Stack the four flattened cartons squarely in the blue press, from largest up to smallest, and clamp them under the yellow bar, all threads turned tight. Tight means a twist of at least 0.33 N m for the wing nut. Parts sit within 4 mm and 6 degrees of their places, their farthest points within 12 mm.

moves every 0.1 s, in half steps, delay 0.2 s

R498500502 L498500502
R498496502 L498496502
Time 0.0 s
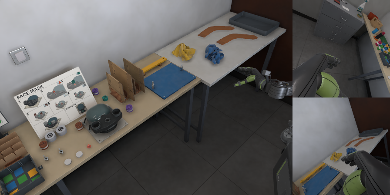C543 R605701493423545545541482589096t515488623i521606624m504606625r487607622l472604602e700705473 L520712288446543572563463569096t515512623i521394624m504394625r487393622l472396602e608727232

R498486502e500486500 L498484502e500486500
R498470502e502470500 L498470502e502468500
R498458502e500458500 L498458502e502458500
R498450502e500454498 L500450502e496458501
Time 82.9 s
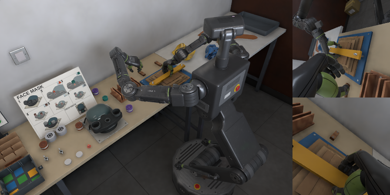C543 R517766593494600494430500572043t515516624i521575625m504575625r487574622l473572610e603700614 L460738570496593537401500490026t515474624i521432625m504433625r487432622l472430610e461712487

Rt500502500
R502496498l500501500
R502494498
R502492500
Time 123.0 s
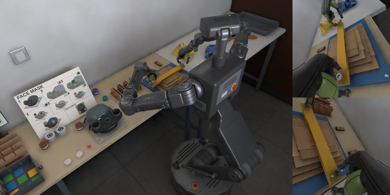C543 R549761620500600500402500518031t515515625i516580626m506543574r490540566l479539560e647696611 L490760562500600500450500413033t515484624i513417626m506456574r490459566l479461560e457724471

R534498487i499497500 L465500482i501506499
R528498476i499495500 L462500497i500508499e497488495
R520498468 L462498512i500508499e498492510
R506500462i501493499 L470498526
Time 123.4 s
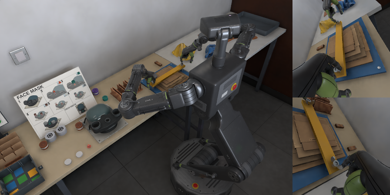C543 R556761621500600500402500518033t515515625i515583626m506543574r490540566l479539560e654698608 L485760557500600500450500413033t515485624i516417626m506456574r490459566l479461560e457723465

R492500461 L482498533i499503500
R481498465i502494499 L498498536i499500500
R471498473i502496500e472486516 L513500534i498497501
R464500486 L527500525i498495501
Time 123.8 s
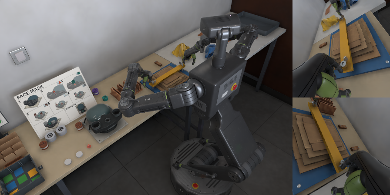C543 R558761614500600500402500519031t515515625i514579625m506543574r490540566l479539560e657699607 L479760562500600500450500413028t515485624i516427625m506456574r490459566l479461560e456722469

R462498497i501502501 L533500516i499494501
R467498511i500504501 L537498500i499494500
R474498523i500505501 L538498486i500495500
R487498530i500505500 L530498474i500496500
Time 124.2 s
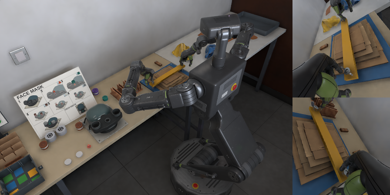C543 R551761611500600500402500518028t515515625i516573625m506543574r490540566l479539560e649696610 L484760568500600500450500413029t515484624i514425625m507456574r490459566l479461560e457723475

R499498533i499505500 L521498464i501497500
R511496531 L505498460
R522498528i499504500 L490498461i502502500
R531498519i499502500 L476500468i502504500
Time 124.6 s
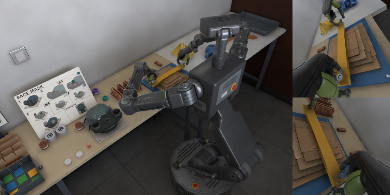C543 R548761616500600500402500518029t515515625i516576625m506543574r490540566l479539560e646696612 L489760564500600500450500413032t515484624i513419625m507456574r490459566l479461560e457724472

R533498509i499500500 L470500477i501506500
R522498501 L478498487i501507500
Ri499497500 Li500508500
Ri500496500 Li500507500
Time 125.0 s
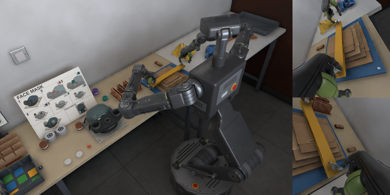C543 R553761622500600500402500518032t515515625i515582626m506543574r490540566l479539560e651697610 L486760557500600500450500413033t515485624i516416625m507456574r490459566l479461560e456723465

Ri500495500
Ri500495500
Ri500495500 Li499503500
hold
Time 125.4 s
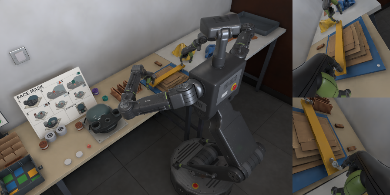C543 R554761622500600500402500518032t515515625i515581626m506543574r490540566l479539560e652697609 L485760556500600500450500413030t515485624i516423626m507456574r490459566l479461560e456723464

Ri500496499 Li499502500
hold
Li499501499
Ri501497500 Li499500499
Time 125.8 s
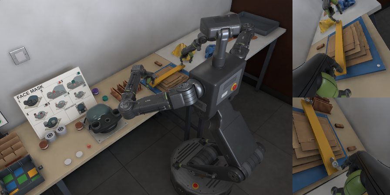C543 R554761622500600500402500518031t515515625i514579625m506543574r490540566l479539560e652697609 L485760556500600500450500413030t515484624i515424626m507456574r490459566l479461560e456723464

hold
R503498497 L498498500
R513498489 L485498505i500499500
R525498479 L471498510
